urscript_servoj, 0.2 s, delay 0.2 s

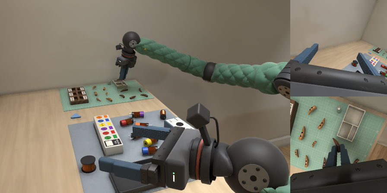R joints -39 72 65 98 -117 104 51, 476 -934 76, 13 -28 -95, -91 -42 0, 11. L joints 64 26 -47 106 -128 39 15, 868 -85 242, 60 -80 -7, -80 -60 -2, 110. Torso joints 443. Camera 1032 270 490, -46 -81 -37, -87 50 0
servoj([-0.6862, 1.2601, 1.1261, 1.7149, -2.0372, 1.8182, 0.8938]) # right
rq_move(230) # right
servoj([1.1121, 0.4492, -0.8232, 1.8450, -2.2288, 0.6892, 0.2565]) # left
rq_move(0) # left
set_torso([0.443])

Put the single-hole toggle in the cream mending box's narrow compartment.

servoj([-0.6669, 1.2770, 1.1037, 1.6504, -2.0494, 1.8880, 1.1341]) # right
rq_move(239) # right
